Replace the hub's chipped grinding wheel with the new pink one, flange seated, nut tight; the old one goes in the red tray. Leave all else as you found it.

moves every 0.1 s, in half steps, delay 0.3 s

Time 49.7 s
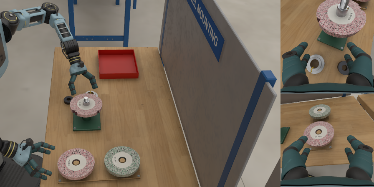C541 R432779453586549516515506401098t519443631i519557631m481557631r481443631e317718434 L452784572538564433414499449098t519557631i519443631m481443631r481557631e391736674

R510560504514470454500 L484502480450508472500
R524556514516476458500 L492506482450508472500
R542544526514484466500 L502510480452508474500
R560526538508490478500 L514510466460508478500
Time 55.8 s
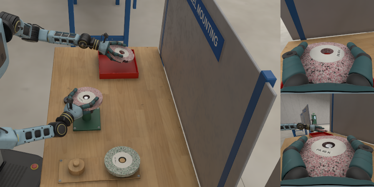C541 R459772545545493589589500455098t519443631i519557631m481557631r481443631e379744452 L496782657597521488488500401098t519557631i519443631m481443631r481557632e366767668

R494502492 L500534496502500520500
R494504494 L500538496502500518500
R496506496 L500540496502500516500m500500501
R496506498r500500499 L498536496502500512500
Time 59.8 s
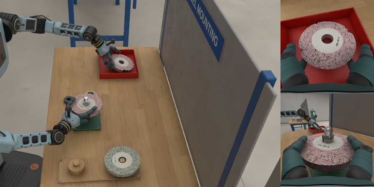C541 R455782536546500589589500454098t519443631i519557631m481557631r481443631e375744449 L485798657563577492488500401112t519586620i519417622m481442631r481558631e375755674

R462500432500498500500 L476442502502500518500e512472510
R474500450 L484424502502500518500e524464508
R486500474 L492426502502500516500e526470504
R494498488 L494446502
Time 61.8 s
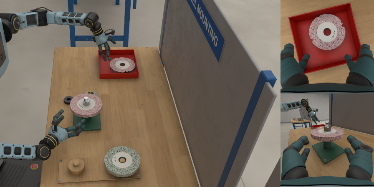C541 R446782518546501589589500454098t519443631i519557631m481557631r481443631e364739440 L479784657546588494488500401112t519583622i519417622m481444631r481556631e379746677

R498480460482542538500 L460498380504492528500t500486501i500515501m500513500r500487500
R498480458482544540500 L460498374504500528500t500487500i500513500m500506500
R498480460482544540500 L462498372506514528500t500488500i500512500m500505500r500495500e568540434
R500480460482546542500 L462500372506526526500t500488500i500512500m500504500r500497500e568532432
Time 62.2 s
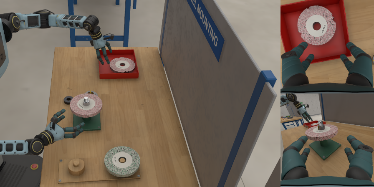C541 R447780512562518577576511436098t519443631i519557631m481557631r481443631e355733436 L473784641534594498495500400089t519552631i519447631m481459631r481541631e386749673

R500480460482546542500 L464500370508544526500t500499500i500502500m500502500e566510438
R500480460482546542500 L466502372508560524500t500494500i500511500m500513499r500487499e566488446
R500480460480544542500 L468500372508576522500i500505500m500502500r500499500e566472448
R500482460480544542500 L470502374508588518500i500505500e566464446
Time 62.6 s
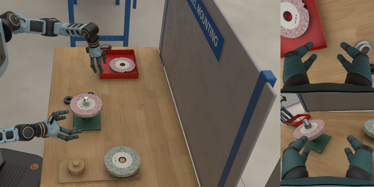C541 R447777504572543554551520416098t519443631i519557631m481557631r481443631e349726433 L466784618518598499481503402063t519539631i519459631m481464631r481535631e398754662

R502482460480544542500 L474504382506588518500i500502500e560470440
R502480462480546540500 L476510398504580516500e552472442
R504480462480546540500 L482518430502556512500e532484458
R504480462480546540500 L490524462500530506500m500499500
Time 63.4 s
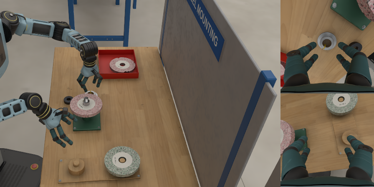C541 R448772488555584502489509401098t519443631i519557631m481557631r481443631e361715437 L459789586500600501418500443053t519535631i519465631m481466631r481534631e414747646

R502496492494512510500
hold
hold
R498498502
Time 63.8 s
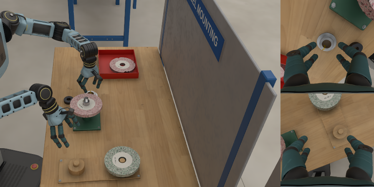C541 R448770484542590489474500403098t519443631i519557631m481557631r481443631e367712441 L459789586500600500418500443053t519535631i519465631m481466631r481534631e413747646

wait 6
L498498502
hold
hold
hold
L498518502t500497500i500504500m500504500r500496500
L498538502t500494499i500509499m500509499r500491499
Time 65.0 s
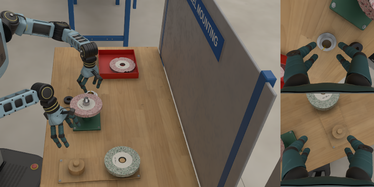C541 R449770484541590488474500404098t519443631i519557631m481557631r481443631e368712441 L459789586500600500418500443053t519535631i519465631m481466631r481534631e413747646

L498554504t500498500i500503500m500503500r500497500
L498556504t500501500i500498500m500498500r500502500
L498546502i500496500
L498532500
L498516500
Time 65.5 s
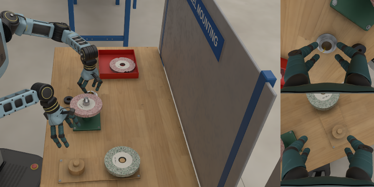C541 R449770484542590488474500404098t519443631i519557631m481557631r481443631e368712441 L459796586500600500418500443044t519531631i519471631m481471631r481529631e412750647

hold
hold
hold
Lt500495500i500505500m500505500r500495500
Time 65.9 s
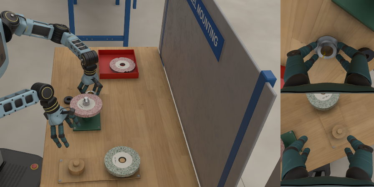C541 R449770484542590488474500404098t519443631i519557631m481557631r481443631e368712441 L459801586500600500418500443049t519533631i519467631m481468631r481532631e411751647

hold
Lt500495500i500505500r500495500
Lt500495500i500505500m500505500r500495500
Lt500496500i500505500m500505500r500495500
Lt500497499i500505499m500505499r500495499
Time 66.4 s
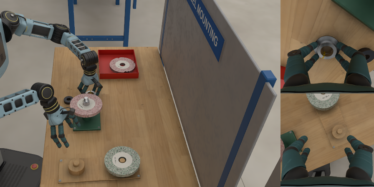C541 R449770484541590488473500404098t519443631i519557631m481557631r481443631e368712441 L459801586500600500418500443042t519529631i519470631m481471631r481529631e411751647

Lt500491497i500515496m500515496r500486496
Lt500487496i500521494m500520494r500481494
L498496500t500489497i500518495m500518495r500484495
L498482500i500516495m500515495r500486495
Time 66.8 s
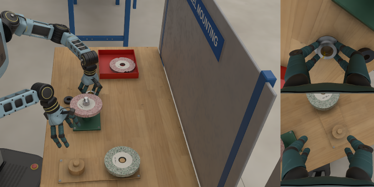C541 R449770484541590488474500404098t519443631i519557631m481557631r481443631e368712441 L459801586500600500418500443037t519526631i519473631m481473631r481525631e411751647

L498460500500498500500t500491498i500514496m500514496r500487496
L498426496500486500500
L498394486500472500500e522464488
L498378472500446500500t499490497i500516495m500515495r500486495e534438480
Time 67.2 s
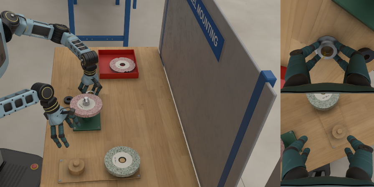C541 R449770485541590488474500404098t519443631i519557631m481557631r481443631e368712441 L459800586500600500418500443035t519525630i519474631m481475631r481524630e412751647

L498376460500422500500t499489497i500517495m500517495r500484495e540412476
L498384446500404500500t499488497i500518495r500483495e542400464
L498394432500396500500r500484495e538396452
L498414414500392500500e534412432
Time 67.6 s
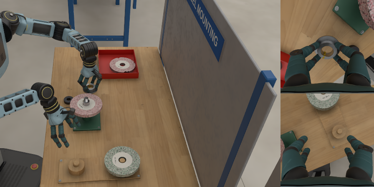C541 R449770485541590488473500404098t519443631i519557631m481557631r481443631e368712441 L459782583500600500433500426035t519525630i519474631m481475631r481524630e417741644

L498434398500394500500
L498458384500398500500
L498476378498404498500
L496496386498414498500t500490498i500517495m500516495r500485496
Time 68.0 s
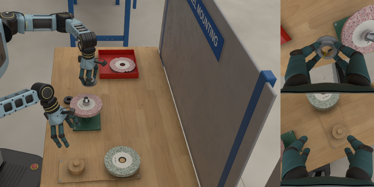C541 R449770485541590488473500404098t519443631i519557631m481557631r481443631e368712441 L459765570500600500491500400035t519525630i519474631m481475631r481524630e423725633

L496512402498428498500
L496530438500454498500
L498540474
L498538496498494500500
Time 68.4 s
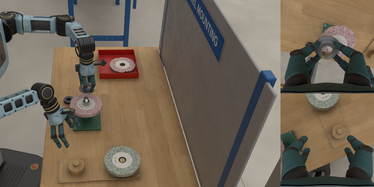C541 R449770484541590488473500404098t519443631i519557631m481557631r481443631e368712441 L459762549500600500547500412035t519525631i519474631m481475631r481524630e425723614

L498526504t499490497i500515495m500515495r500486495
L498512504
hold
L498500502
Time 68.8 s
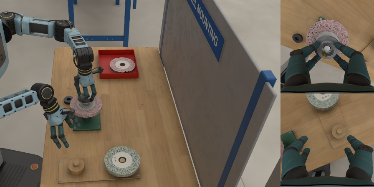C541 R449770484541590488473500404098t519443631i519557631m481557631r481443631e368712441 L459768543500600500559500419035t519525631i519474631m481475631r481524631e425725611

hold
Lt500489497i500517495m500517495r500485496
hold
hold
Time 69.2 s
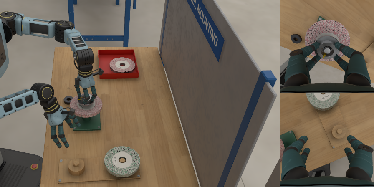C541 R449770484542590488474500404098t519443631i519557631m481557631r481443631e368712441 L459770543500600500559500419035t519525631i519474631m481475631r481524630e425726611

hold
hold
L496496504
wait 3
L498500502500490500500t499490497i500516495m500516495
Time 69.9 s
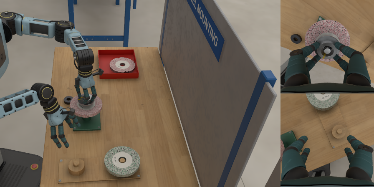C541 R449770484541590488474500404098t519443631i519557631m481557631r481443631e368712441 L459770543500600500559500419035t519525631i519474631m481475631r481524631e425726611

L496502502500482500500
L496506502
L496506502500498498500
L498506502500512498500
L498504502500522500500t500489497i500517495m500517495r500484495
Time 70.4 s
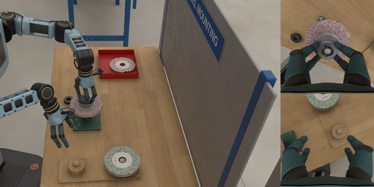C541 R449770484541590488474500404098t519443631i519557631m481557631r481443631e368712441 L459770543500600500564500423035t519525630i519474631m481475631r481524631e425726611

L498502504500530500500
L498502504500530500500
L498504504500512500500
L498510504500492500500
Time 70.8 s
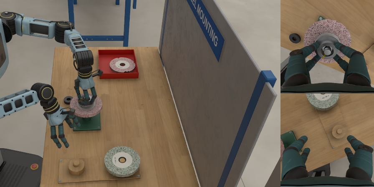C541 R449770484541590488474500404098t519443631i519557631m481557631r481443631e368712441 L459772543500600500558500419035t519525630i519474631m481475631r481524631e425727612

L498514504500484500500
L496514504500488500500
hold
hold
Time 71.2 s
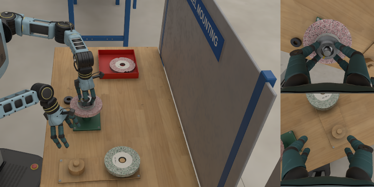C541 R449770484542590488473500404098t519443631i519557631m481557631r481443631e368712441 L459773543500600500554500416034t519525630i519475631m481476631r481524631e425728612

hold
L498500504t499491498i500513496m500513496r500488496
L498498504t500497499i500504499m500504499r500496499
Lt500501500i500499500m500499500r500501500
R498498502 L498492502t500503500i500497500m500497500r500503500
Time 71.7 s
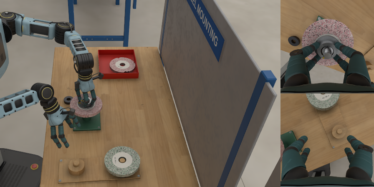C541 R449770484542590488474500404098t519443631i519557631m481557631r481443631e368712441 L459775543500600500557500418036t519526630i519474631m481475631r481525631e425728612

L498474502t500505500i500495500m500495500r500504500
L494454506500496500500t500508500i500492500m500491500r500508500
L480438524500476500500t500506500i500494500m500493500r500508500
L460434546500452500500t500503500r500505500e502472554
L438458576500424500500e498480590
L420488596500402500500e490492610
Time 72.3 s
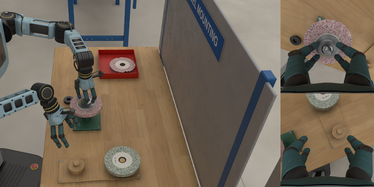C541 R449770484541590488474500404098t519443631i519557631m481557631r481443631e368712441 L458770544500600500558500419048t519533631i519468631m481469631r481531631e425725613

L416520602500386502500
L420542596500380502500
L432566580500378504500
L444584564500380504500
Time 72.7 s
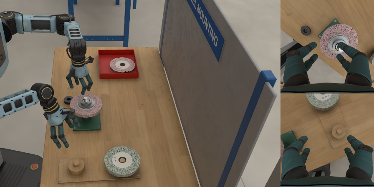C541 R449770484542590488474500404098t519443631i519557631m481557631r481443631e368712441 L447764557502600500589498455052t519534631i519466631m481466631r481534631e424724631

L456598550500386504500
L464600538500400502500
L476582526500430502500
L484558514500460500500
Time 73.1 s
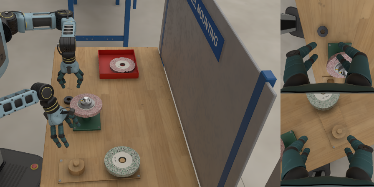C541 R449770484542590488474500404098t519443631i519557631m481557631r481443631e368712441 L436776570501600500596499528052t519534631i519466631m481466631r481534631e418730646

L492530506500482500500
L496512502
hold
hold
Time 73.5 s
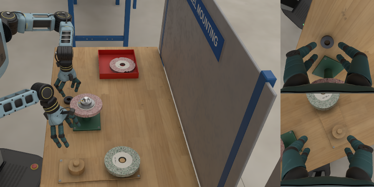C541 R449770484541590488474500404098t519443631i519557631m481557631r481443631e368712441 L432790575500600500577500564052t519534631i519466631m481466631r481534631e415736649

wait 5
L498500500
hold
hold
L500518500t499498500i500504500m500504500r500496500
L500538500t499494500i500509499m500509499r500491499
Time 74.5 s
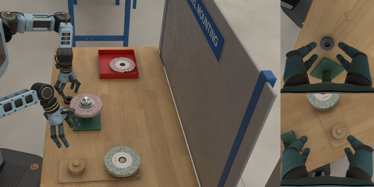C541 R449770484542590488473500404098t519443631i519557631m481557631r481443631e368712441 L432791575500600500576500565052t519534631i519466631m481466631r481534631e415736649

L500554500t500498500i500503500m500503500r500497500
L498556500t500501501i500498501m500498501r500502501
L498546502i500496501m500496501r500504501
L498532502
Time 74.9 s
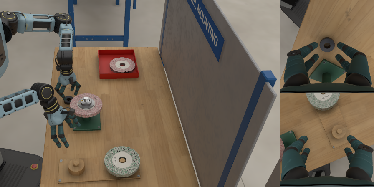C541 R449770484542590488473500404098t519443631i519557631m481557631r481443631e368712441 L433796574500600500576500565043t518531631i519471630m481471630r481529630e415738649

hold
L498506500
hold
hold
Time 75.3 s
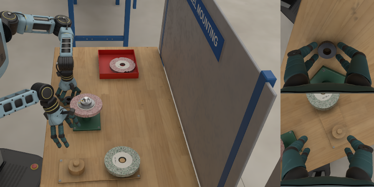C541 R449770484542590488474500404098t519443631i519557631m481557631r481443631e368712441 L433803574500600500576500565049t518533632i519468631m481468631r481532631e415741649

hold
Lt500489500i500505500m500505500r500495500
hold
Lt500494500i500505500m500505500r500495500
Li500505500m500505500r500494500
Li500505500m500506500r500494500
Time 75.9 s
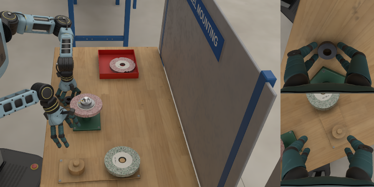C541 R449770484541590488473500404098t519443631i519557631m481557631r481443631e368712441 L433803574500600500576500565043t518528632i519469631m481469631r481531631e415741648

Lt500495499i500504499m500504499r500496499
L498500502t500488497i500512497m500512497r500488497
Lt500483494i500520493m500519493r500481493
L498488502t500486495i500518494m500518494r500484494
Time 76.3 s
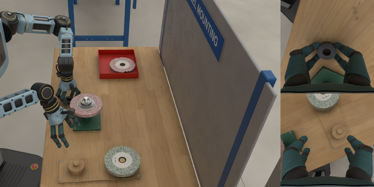C541 R449770484542590488473500404098t519443631i519557631m481557631r481443631e368712441 L432803574500600500576500565036t518526632i519474631m481474632r481524631e415741648

L498468500t500489497i500515496m500515496r500488496
L500434496500494500500t500491497i500513496m500513496r500491497
L506400490500484500500t499492498i500512497
L514376482500468500500i500511497m500512497r500492498e522450478
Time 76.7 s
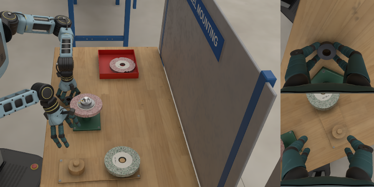C541 R449770484541590488474500404098t519443631i519557631m481557631r481443631e368712441 L433802575500600500576500565030t519522631i519475631m481475631r481521630e415740649

L524366472500452500500t499492498m500511497
L536372456500438500500r500492498
L548386440500430500500t500492498
L560410424500428500500
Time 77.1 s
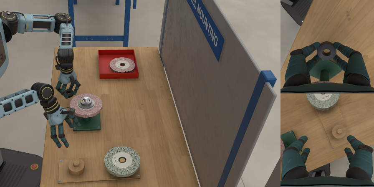C541 R449770484542590488473500404098t519443631i519557631m481557631r481443631e368712441 L434785572500600500567500574031t519522631i519475631m481475631r481522630e418733646

L572438410500428500500
L580464402498432500500
L582482402498436498500
L566504420498450496500t499493498i500510497m500510497r500493498
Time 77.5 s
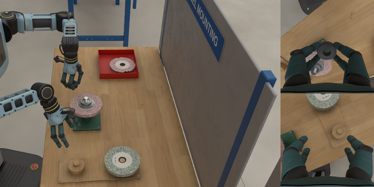C541 R449770484541590488473500404098t519443631i519557631m481557631r481443631e368712441 L444766561500600500530500595031t519522631i519475631m481475631r481522630e424725630

L540530452500470496500
L518542480
L506538498t500492498m500511497
L500526504498498498500i500511497r500492498
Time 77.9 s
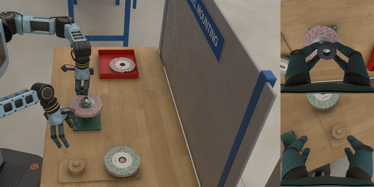C541 R449770484541590488473500404098t519443631i519557631m481557631r481443631e368712441 L457764545499600500494500600031t519523631i519475631m481475631r481522630e425723612

Lt500491497m500512497r500491497
hold
hold
Li501512497
